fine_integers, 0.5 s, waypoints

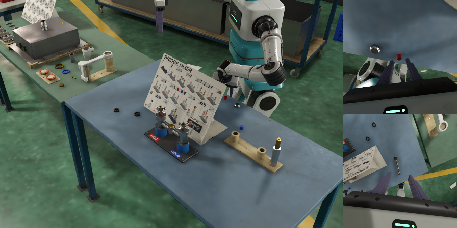R 538 -41 344, 0 0 -100, 0 -100 0, 62. L 209 182 39, -22 -42 -88, 89 -46 0, 43. Base. Camera 739 1784 1168, -11 -79 -61, -99 14 0
53759,-4084,34397,31413,43,28,6155,20855,18187,3908,24071,14688,-6077,4318,0,0,0

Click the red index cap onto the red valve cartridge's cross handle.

53760,-4083,34393,31412,43,26,6155,20888,18329,2150,24134,14734,-6020,818,13,11,5
